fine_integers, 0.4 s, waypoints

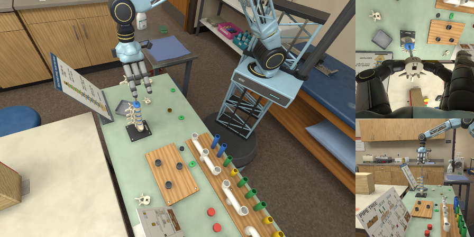R 703 -386 399, 6 13 -99, 38 91 14, 40, tips 0 -34 158, 30 108 170, 0 29 161, -30 98 175. Base. Camera 1106 129 934, -53 -34 -78, -62 78 8
70334,-38561,39901,6094,30404,2095,3972,0,-3429,15774,3034,10814,17022,0,2873,16067,-3034,9813,17544,0,0,0

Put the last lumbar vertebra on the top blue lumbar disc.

70342,-38650,35541,5905,29787,1960,2510,0,-2969,15579,3034,10884,16956,0,2253,15891,-3034,9805,17550,2,-6,0
